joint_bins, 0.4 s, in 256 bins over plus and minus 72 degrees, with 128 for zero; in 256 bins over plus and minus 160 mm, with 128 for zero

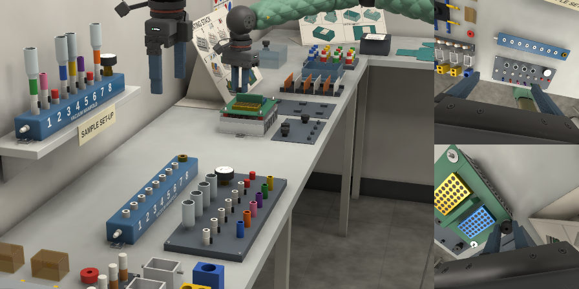R joints 95 50 -100 103 -89 83 165, 786 -263 91, 0 0 -100, 92 -38 0, 25. L joints -21 121 21 101 118 -81 21, 693 556 329, 0 0 -100, 0 -100 0, 110. Torso joints 641. Base. Camera 195 1803 678, 29 -90 -34, -95 -31 0

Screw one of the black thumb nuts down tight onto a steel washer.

128 128 128 128 128 128 67 92 128 128 128 128 128 128 128 255 128 128 128 128
